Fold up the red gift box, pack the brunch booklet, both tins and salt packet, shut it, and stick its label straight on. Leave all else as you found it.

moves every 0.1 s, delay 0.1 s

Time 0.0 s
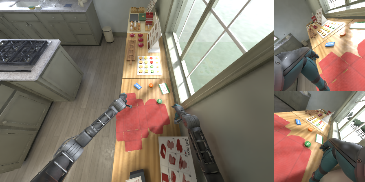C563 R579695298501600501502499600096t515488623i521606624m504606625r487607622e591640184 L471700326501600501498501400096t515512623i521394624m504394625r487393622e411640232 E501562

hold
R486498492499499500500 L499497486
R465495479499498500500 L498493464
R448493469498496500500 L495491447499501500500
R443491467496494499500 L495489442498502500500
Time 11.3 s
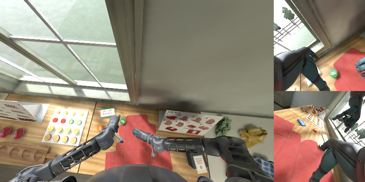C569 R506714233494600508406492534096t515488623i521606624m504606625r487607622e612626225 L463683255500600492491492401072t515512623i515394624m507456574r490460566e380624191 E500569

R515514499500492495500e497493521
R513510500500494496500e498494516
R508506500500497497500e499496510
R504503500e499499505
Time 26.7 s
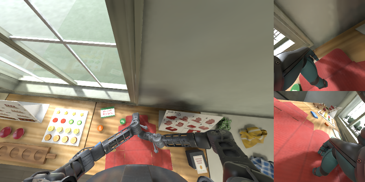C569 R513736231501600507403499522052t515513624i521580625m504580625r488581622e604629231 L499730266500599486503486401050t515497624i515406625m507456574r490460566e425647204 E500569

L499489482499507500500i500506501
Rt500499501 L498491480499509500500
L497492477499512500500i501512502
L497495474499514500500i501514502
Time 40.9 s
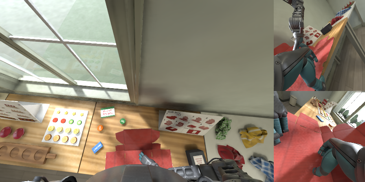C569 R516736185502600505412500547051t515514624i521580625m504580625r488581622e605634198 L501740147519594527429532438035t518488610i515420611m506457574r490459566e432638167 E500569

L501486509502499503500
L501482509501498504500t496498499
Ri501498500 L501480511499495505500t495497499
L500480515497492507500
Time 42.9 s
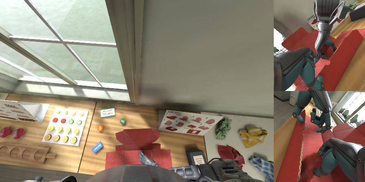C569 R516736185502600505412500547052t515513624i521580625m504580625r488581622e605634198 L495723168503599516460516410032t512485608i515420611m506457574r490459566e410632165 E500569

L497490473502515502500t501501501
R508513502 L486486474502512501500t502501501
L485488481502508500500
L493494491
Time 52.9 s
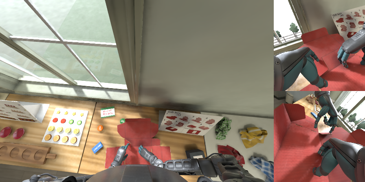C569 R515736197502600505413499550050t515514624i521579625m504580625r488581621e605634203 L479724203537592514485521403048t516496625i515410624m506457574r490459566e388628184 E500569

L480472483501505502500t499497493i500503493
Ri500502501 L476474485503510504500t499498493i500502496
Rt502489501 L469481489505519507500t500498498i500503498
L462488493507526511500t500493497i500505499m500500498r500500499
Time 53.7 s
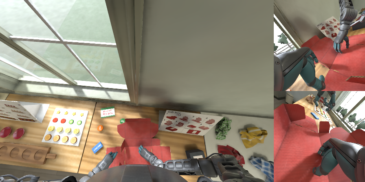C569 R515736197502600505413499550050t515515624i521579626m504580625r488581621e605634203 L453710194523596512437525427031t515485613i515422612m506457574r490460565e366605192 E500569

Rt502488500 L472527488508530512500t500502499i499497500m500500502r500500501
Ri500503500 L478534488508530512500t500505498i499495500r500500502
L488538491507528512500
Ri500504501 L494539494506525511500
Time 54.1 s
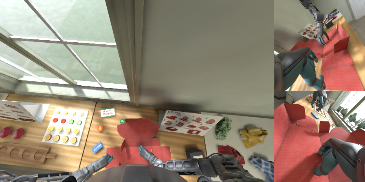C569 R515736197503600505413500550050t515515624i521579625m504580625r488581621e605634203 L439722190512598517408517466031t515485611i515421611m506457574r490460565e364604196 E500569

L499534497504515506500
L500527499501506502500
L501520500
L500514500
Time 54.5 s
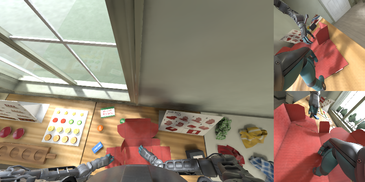C569 R515736197502600505413499550050t515515624i521579625m504580625r488581621e605634203 L437736188507597522401509490033t515487609i515420611m506457574r490460566e370613197 E500569

Ri500505500 L501507499
Rt502487500
hold
Rt502487501
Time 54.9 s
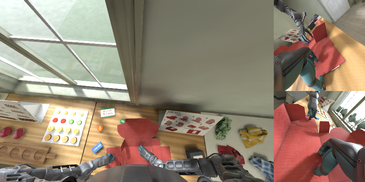C569 R515736197502600505413500549050t515515624i521580625m504580625r488581621e605634203 L437740189507598521401509491034t515487609i515420611m506457574r490460566e372616197 E500569

R508511499
R508504499i500505501
R507497498t502486500
R503494495t501495500
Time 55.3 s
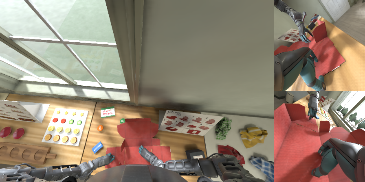C569 R517736197504600505413501550062t517505625i521585626m504580625r488581621e606633203 L438740188507598521401509490034t515487609i515420611m506457574r490460566e372615197 E500569

R497495489t499507500i500497500
R498502486501499500500t498510500i500496500
R501508489i500496499
R504512495 L500501500
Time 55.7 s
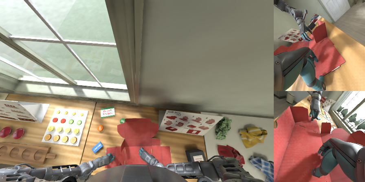C569 R516735193504600506413500549056t516510625i521582626m504580625r488581621e606633200 L438740188507598521401509490034t515487609i515420611m506457574r490460566e371615197 E500569

R506513500t500502500
R508514501
R508514502500500500500t502502500
Rt502502500
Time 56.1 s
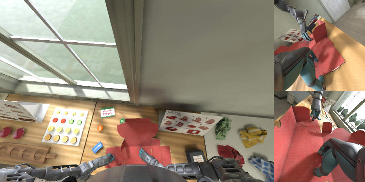C569 R517736192503600505413500549054t514513624i521582625m504580625r488581621e605634199 L438740188507598521401509490034t515487609i515420611m506457574r490460566e372616197 E500569

Ri501497501
hold
Rt502502501i501496501 L499499499
L498498498
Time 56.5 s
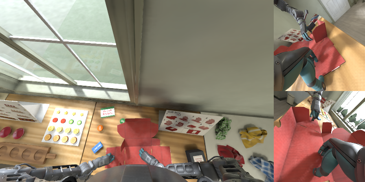C569 R517736192502600505413499549054t514513624i521582625m504580625r488581621e606633200 L438740188507598521401509490033t515487609i515420611m506457574r490460566e372616197 E500569

R503514502t502502501i500495501 L502498498
R501514502t503502501 L507499499
R502514501 L509500500
Rt504505501 L510500500500499500500
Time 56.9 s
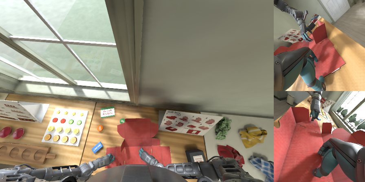C569 R516736192502600505413499549055t513509624i520578625m504580625r488581621e605634200 L438739188506598521401508491035t515488610i515420611m506457574r490460566e371615197 E500569

Rt504507500 L510500500t501498500
Rt505509500i502500500 Lt501496499
Rt505510500i502501500 L507500501t501495499
Rt505511500i502502500 Lt501494498
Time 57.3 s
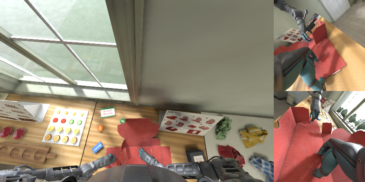C569 R516736192502600505413499549056t513508624i520578625m504580625r488581621e605634200 L439739188505598521401507490037t514491611i515420611m506457574r490460566e372616196 E500569

Rt506512500i502502501 Lt502493498
Rt506512500 L508501500t502493497
Rt506513500 L509500500t502492497
Rt506514500i502502501 L509498500501500495500t502492497
Ri502503501 L509495500501500491500t502492496
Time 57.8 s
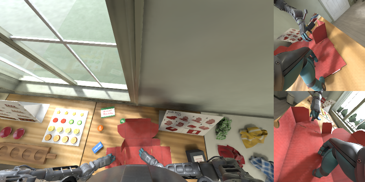C569 R516736192503600505413500549055t514509624i521579625m504580625r488581621e606634200 L439739188505598521401507490036t515490610i515420611m506457574r490460566e372615196 E500569

Rt507515500 L509493500501499490500t502491496
L510492500501499490500
Rt507516499i503503501 L510492500501499489500t502490495
Rt507516499 L511492500501499488500
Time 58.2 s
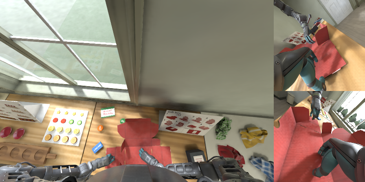C569 R516736192503600505413500549055t514510625i521579625m504580625r488581621e606633200 L439737188517596523402519491036t516490610i515420611m506457574r490460566e372616200 E500569

Rt507517499 L512491500501499488500t502490495
Rt507517499 L513491500501499488500
Rt507518498i502503501 L514491500501499488500t502490495
L515491500501499489500
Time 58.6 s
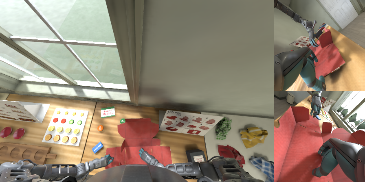C569 R516736192503600505413500549055t514510625i521580625m504580625r488581621e606633200 L438734188528593524405531491034t516487609i515420611m506457574r490460566e372616202 E500569

Rt508519498 L516491500501499490500
Ri502504501 L518491500500499492500
R504514500i502505501 L519491501500499494500t503496499
Rt505512499 L519491501t504497500
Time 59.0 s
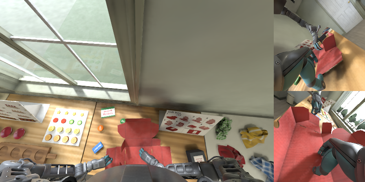C569 R516736192503600505413500549048t517517624i521579625m504580625r488581621e606633200 L439729188537590524409540491029t515482606i515420611m506457574r490460566e371615203 E500569

Rt503509499i502506501 L518492501501499496500t504499501
Rt502507500 L515494501501499497500t504500502
Rt502505500 L508500501500499501500
Rt501503501i503506501 L500507501499499505500t504500502
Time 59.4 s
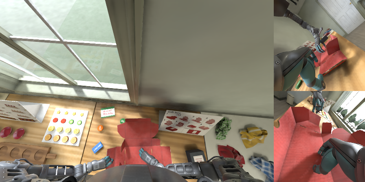C569 R516736192502600505413499549044t518521624i521579625m504580625r488581621e606633200 L442725188539589525410542491030t515483607i515420611m506457574r490460566e369613203 E500569

Rt501501501 L495511500499500507500
Rt500499501 L492513500499500509500t503499503
Rt499497501 L492515499499500510500t503499502
Rt498495501i502505501 L493518499499499511500
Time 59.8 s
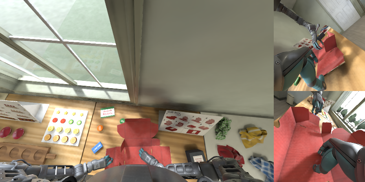C569 R516736192502600505413499549043t518522624i521580626m504580625r488581621e605634199 L439728188529593523406532491032t517486609i515420611m506457574r490460566e368612202 E500569

Rt498494501 L494520500499499512500t500501500
Rt497492501 L494518500499500511500t497502500
Rt496491501 L496511500499500507500
Rt496490501i502507500
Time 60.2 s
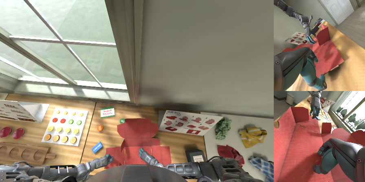C569 R516736192502600505413499549044t518521624i521579626m504580625r488581621e605634199 L437737188513597522402516490032t518486610i515420611m506457574r490460566e370614200 E500569

Rt495489501i502508500 Lt499501499
Rt495488501
Rt496487501
Rt496486501
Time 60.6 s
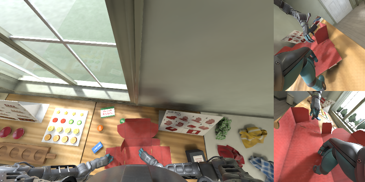C569 R515736192502600505413499549046t516519624i521580625m504580625r488581621e605634199 L436737188511597522401514490033t516487609i515420611m506457574r490460566e370614199 E500569

Rt496485500
Rt496484500 L499500500
Rt496483500
L500500500
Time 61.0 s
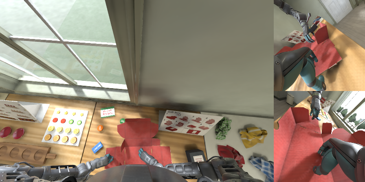C569 R515736192502600505413499549048t515518624i522580625m504580625r488581621e605634199 L436737188511597522401514490034t516487609i515420611m506457574r490460566e370614199 E500569

Rt496482500i501507500
hold
Rt496481500 L504501500500500499500
Rt496480500 L510503500500500498500
Ri500506501 L512502500501500496500
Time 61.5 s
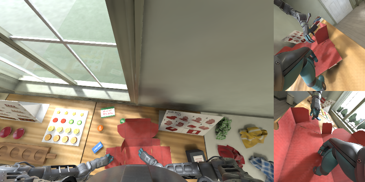C569 R515736192502600505413500549049t515517624i522581625m504580625r488581621e605634199 L437738188512597522402515490034t516487609i515420611m506457574r490460566e371614200 E500569

Rt497479500 L510497500501500493500
L509492500501500490500t500499500
L508489500501500489500t500498500
Rt498480499 L502487499501500489500
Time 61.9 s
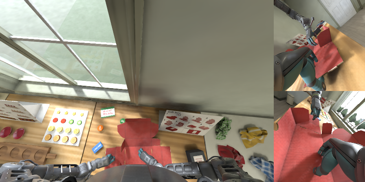C569 R514736192502600505413500549052t514514625i521581626m504580625r488581621e605634200 L441736188523595523404526490034t515487609i515420611m506457574r490460566e372617201 E500569

Rt499482499 L501486500501500489500
Rt500486499 L503486500501500491500
Rt501490499 L504485500501500493500
Rt502495499i500504500 L505484500501500494500
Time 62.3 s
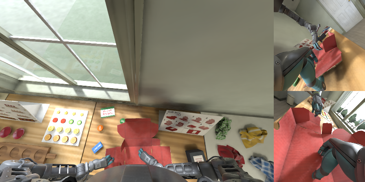C569 R515736192502600505413499549064t512502625i521582626m504580625r488581621e605634199 L442729188536590524408539491033t515487609i515420611m506457574r490460566e371616203 E500569

Rt503499500 L506483500501500495500
Rt503503500i500502500 L508483500501499498500
Rt504505500 L511483500502499501500
Rt504507501i500500501 L513484500502499503500
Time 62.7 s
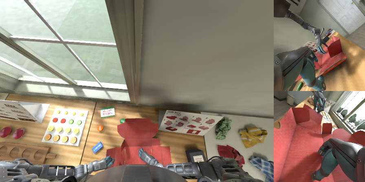C569 R515736192502600505413499549066t512501624i521584625m504580625r488581621e605634199 L445722188540588526411544490033t515487610i515420611m506457574r490460566e369613203 E500569

Rt505509501 L513484501502499504500
Rt505511501i499497501 L515483501502499504500
Rt505513501 L518483500503499504500
Rt506515500i499495500 L520485501503499504500
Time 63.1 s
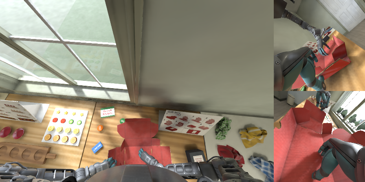C568 R518737192501600505412499548065t512502624i521585625m504580625r488581621e608635201 L454716189535589530408539490033t515487610i515420611m506457574r490460566e369610201 E500569

Rt506517500i499494500 L520485501503499504500
Rt507519500i500493500 L522487500503498503500
Rt507520500i499491501 L525489500503498502500
Rt508522499i499490500 L527491501504499501500
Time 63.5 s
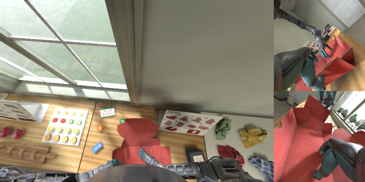C568 R518737192502600505412499548064t513505624i521586625m504580625r488581621e608635201 L463710189529589534407534489033t515487609i515420611m506457574r490460566e369609198 E500569

Rt507522499i499489500 L528492501504499501500
Rt507521499i500488500 L529493501503499500500
Rt506520499i500487500 L529496501503499500500
Ri500486500 L528500501
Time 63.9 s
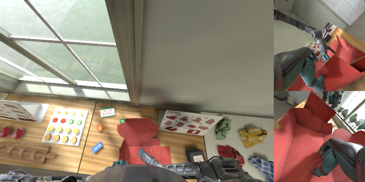C568 R518737192502600505412500548055t516513624i521585626m504580625r488581621e608635201 L476706189528588539407534490033t515487609i515420611m506457574r490460566e372613193 E500569

Ri500486499 L528502500502499500500t500500499e516515486
Rt503513498i499485499 L526504501
Rt502510499i499486499 L524507500t501500500
Rt501507499i499486499 L522509501t502500500
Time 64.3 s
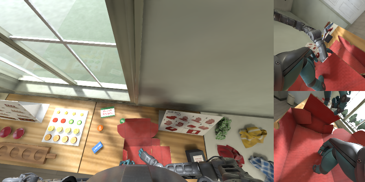C568 R518738193502600505412499548045t518521624i521582625m504580625r488581621e607635201 L487707190527587542407534490033t514487608i515420611m506457574r490460566e379620188 E500569

Rt500504500i500487499 L521510501t503500501
Rt499501500 L507503500
Rt499499501 L484491499
Rt498496501 L466484499
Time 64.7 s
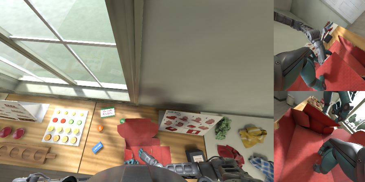C569 R515737192501600505413498549042t519523623i521580625m504580625r488581621e605634200 L490708189527587542407534490033t516487609i515420611m506457574r490460566e381624186 E500569

Rt497495502 L459486500499500500500
Rt497493502 L459492501498501499500t501500500
Rt496492502i500491499 L459499500497501499500
Rt496489501 L459503500496501500500
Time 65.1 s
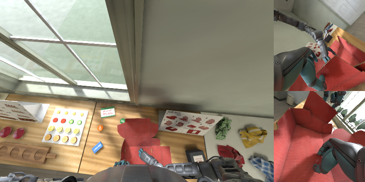C569 R515737192502600505413499549040t518523624i521575625m504580625r488581621e605634200 L472703189528588539407534491033t518487609i515420611m506457574r490460566e371613191 E500569

Rt495488501i500497499 L461503499496501500500t498500500
Rt495486501i500499500 L466494500497501499500
Rt494485501i500501500 L472480500t498500500
Rt494483501i501502501 L481478500
